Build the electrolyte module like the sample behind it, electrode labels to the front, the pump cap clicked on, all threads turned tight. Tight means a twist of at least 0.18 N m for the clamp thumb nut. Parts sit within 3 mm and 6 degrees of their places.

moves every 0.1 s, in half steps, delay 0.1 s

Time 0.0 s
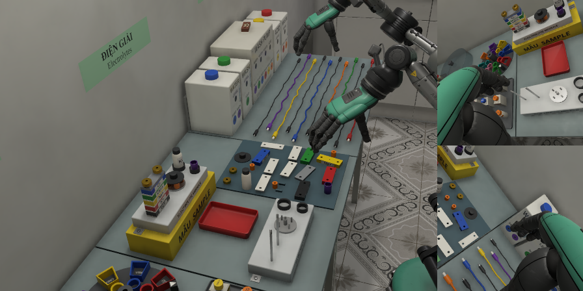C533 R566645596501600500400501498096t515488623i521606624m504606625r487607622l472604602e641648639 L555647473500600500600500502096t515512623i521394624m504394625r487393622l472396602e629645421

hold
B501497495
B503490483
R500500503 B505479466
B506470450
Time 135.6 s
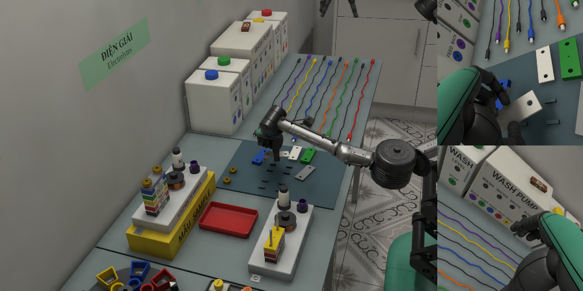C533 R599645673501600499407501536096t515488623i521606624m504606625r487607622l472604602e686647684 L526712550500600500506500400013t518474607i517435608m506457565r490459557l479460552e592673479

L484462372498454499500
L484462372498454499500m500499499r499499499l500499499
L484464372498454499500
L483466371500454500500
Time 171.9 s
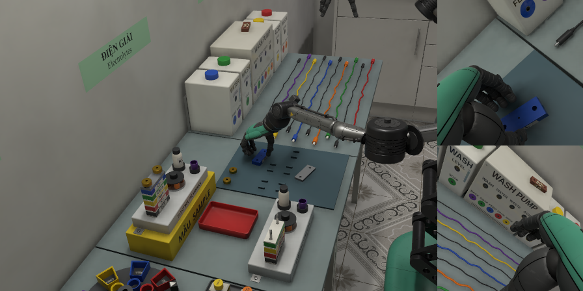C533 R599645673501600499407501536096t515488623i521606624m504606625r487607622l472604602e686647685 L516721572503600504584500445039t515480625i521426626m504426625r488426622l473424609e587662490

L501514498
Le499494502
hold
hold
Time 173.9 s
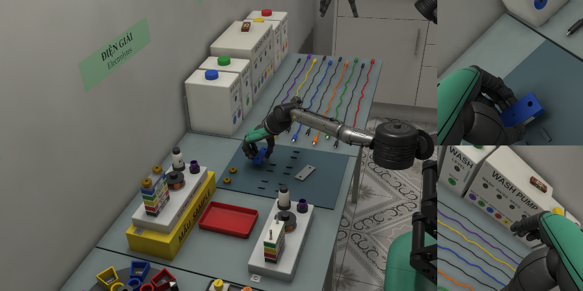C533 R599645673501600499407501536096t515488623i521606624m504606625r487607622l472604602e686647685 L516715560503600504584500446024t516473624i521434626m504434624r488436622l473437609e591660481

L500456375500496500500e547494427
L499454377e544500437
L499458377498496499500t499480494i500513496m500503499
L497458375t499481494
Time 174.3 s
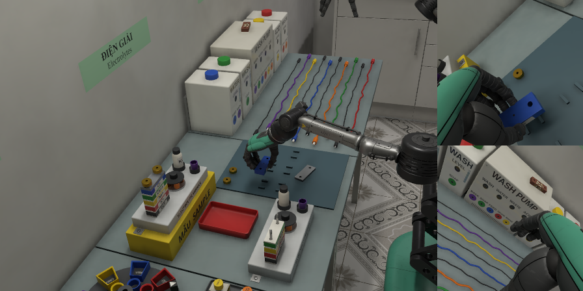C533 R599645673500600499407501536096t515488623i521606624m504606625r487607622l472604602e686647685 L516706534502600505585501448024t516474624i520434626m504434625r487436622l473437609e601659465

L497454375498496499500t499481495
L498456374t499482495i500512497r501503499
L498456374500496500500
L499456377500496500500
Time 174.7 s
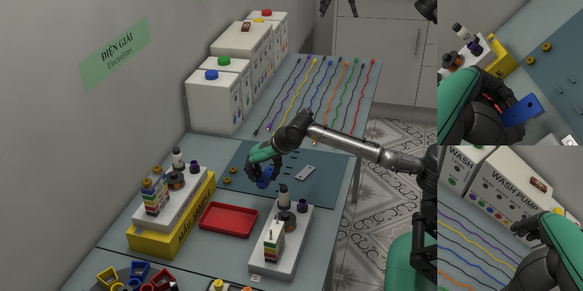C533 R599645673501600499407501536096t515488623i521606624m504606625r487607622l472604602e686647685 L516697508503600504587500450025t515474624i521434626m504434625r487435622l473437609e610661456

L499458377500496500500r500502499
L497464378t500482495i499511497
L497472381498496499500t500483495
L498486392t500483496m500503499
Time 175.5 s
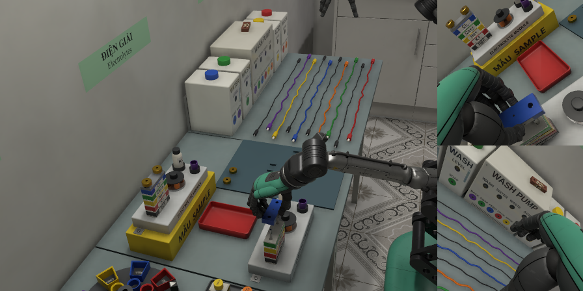C533 R599645673501600499407501536096t515488623i521606624m504606625r487607622l472604602e686647685 L516688463503600505589500454025t515474624i521434626m504434625r488435621l473437609e615662452

Lt500484496e497502500
L499498502t500485496i499510497m500502499r500502500
hold
Lt500486496i499509497
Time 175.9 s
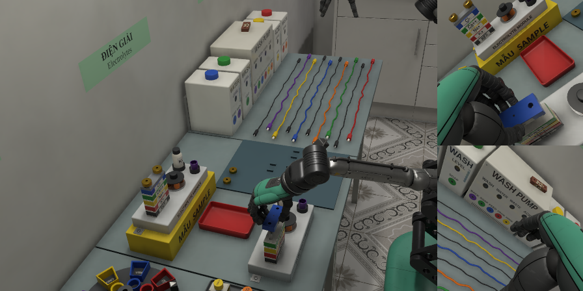C533 R599645673501600499407501536096t515488623i521606624m504606625r487607622l472604602e686647685 L516689460503600505589500454025t515474624i521434626m504434625r488434622l473437609e615662452

Lt501485496r500503499
Lt501484495i500510497m500503499
L502500501t501479494i500513496m500504499r500504499
Lt501478493i500514496m500505499
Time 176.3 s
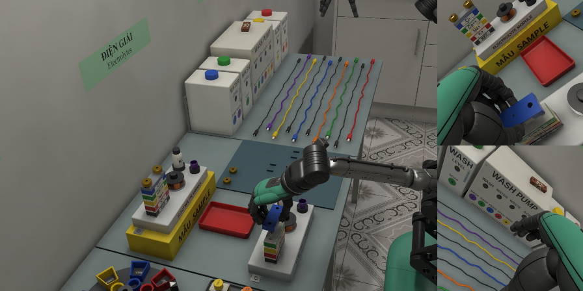C533 R599645673501600499407501536096t515488623i521606624m504606625r487607622l472604602e686647685 L516689460502600505589500454025t515474624i521434626m504433625r487435622l473437609e615662452

hold
Lt501478493r501504499
hold
L500500500500498500500
L503502500503494500500
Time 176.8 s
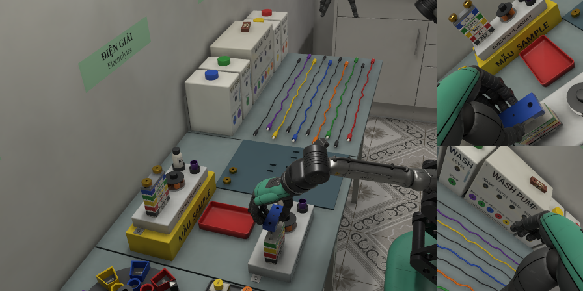C533 R599645673501600499407501536096t515488623i521606624m504606625r487607622l472604602e686647685 L516689460503600505589500455024t515474624i521434626m504434625r488435622l473437609e615662452

L503504500503494500500t501479494i499513496
L503506500
L500508500
L500508500t501481495i500512497m501504499r500503499
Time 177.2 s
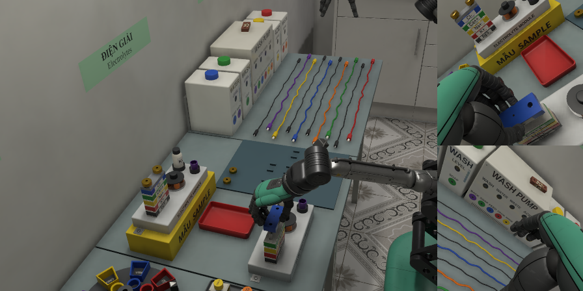C533 R599645673501600499407501536096t515488623i521606624m504606625r487607622l472604602e686647685 L516690461502600506590500457024t515474624i521434626m504434625r488435622l473437609e616662451

L500506500t501482495m501503499
hold
Lt501483496i499511497
Lt500484496i499510497
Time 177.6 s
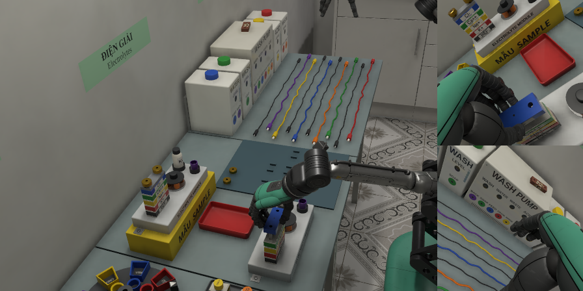C533 R599645673501600499407501536096t515488623i521606624m504606625r487607622l472604602e686647685 L516692461502600506590500457025t516474624i521434626m504434625r488435622l473437609e617663451

Lt500485496
L501502498t500486496m500502499r500502499
L501508498
L500518500t500485496
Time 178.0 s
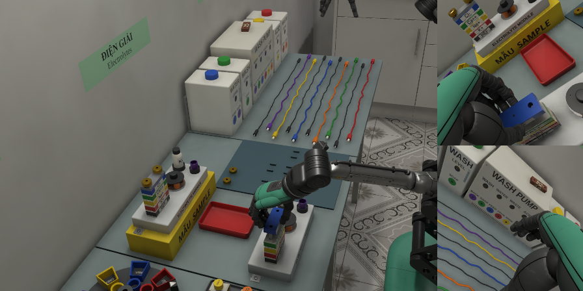C533 R599645673501600499407501536096t515488623i521606624m504606625r487607622l472604602e686647685 L516692461502600506590500457025t515474624i521434626m504434625r487435622l473437609e617663451

L500526500t501481495i500512497m500504499
L500526500t501478493i500513496
L500522500t501477493m500505498
L500512500t501478493
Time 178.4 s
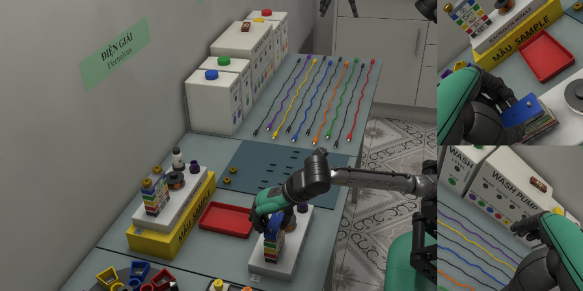C533 R599645673501600499407501536096t515488623i521606624m504606625r487607622l472604602e686647685 L516697460503600506590500457025t515474624i521434626m504434625r487435621l473437609e618664450

Lt501479494
hold
hold
Lt500490497i499506498m500502499r500501500
L500496500t500499500i500500501m500500501r500500501
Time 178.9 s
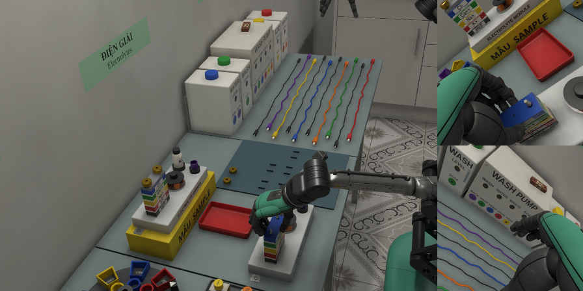C533 R599645673501600499407501536096t515488623i521606624m504606625r487607622l472604602e686647685 L516698460502600506590500457025t515474624i522434626m504434625r487435621l473437609e618664450

Lt500501500i500499500m500499500r500499500l500499500
L502496501t500501500i500499500m500498500r500498500l500498500
L503494500t500502499i500498499m500498499r500497499l500497500
L501488498t500502500i500497500m500497500r500497500l500496500
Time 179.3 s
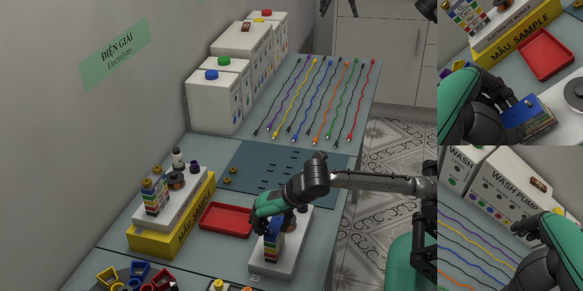C533 R599645673501600499407501536096t515488623i521606624m504606625r487607622l472604602e686647685 L516698461502600506590500457028t515476624i521432626m504432625r487433622l472436609e618664450

L500480500t500505500i500493499m500495500r500494500l500490500
L500474500i500495500l500490500
L500482500t500502500r500496500
hold
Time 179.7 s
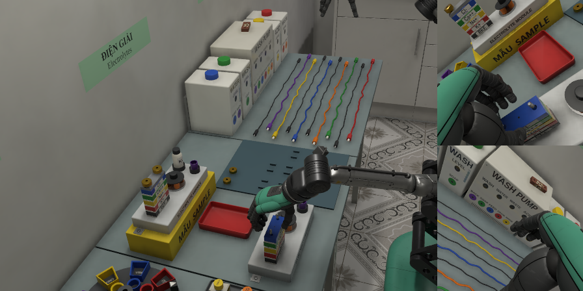C533 R599645673501600499407501536096t515488623i521606624m504606625r487607622l472604602e686647685 L516694460502600506590500457038t515480624i521426625m504428625r487427622l472427610e617663450

hold
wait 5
Lt500501500i500499500
Lt500508501i499491501m500508496r500505498l500501500
Lt499519501i496480501m501522480r501519487l503515496
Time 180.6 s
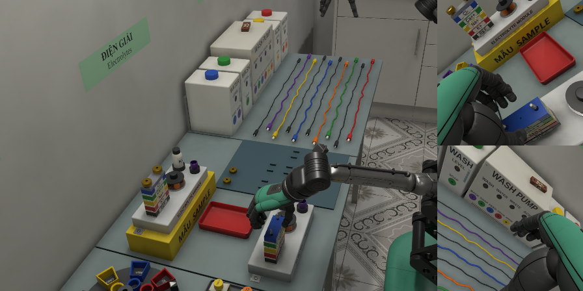C533 R599645673501600499407501536096t515488623i521606624m504606625r487607622l472604602e686647685 L516693460502600506590500457039t515481624i521425626m504427625r487426622l472424609e617663451

Lt500527499i495476499m502528461r502531468l506533481
Lt500524498i495479497m502519457r502527454l506533463
Lm501507472r502514463l506520458
Li499494498l502505473
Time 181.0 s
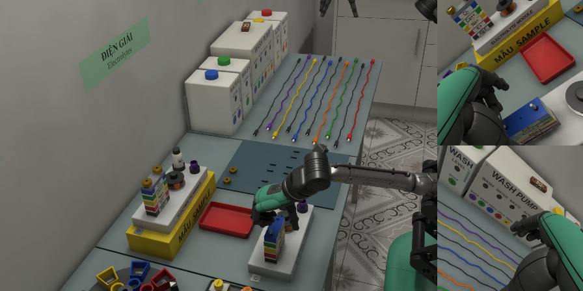C533 R599645673501600499407501536096t515488623i521606624m504606625r487607622l472604602e686647685 L516693460502600506590500457067t515509624i516397625m506456581r489460581l479460581e617663450

Lm500500496
Lr500500498l500500497
L504502511t500491501i499504501r500499496l499499496
L510504528500502500500t500485502i499509501
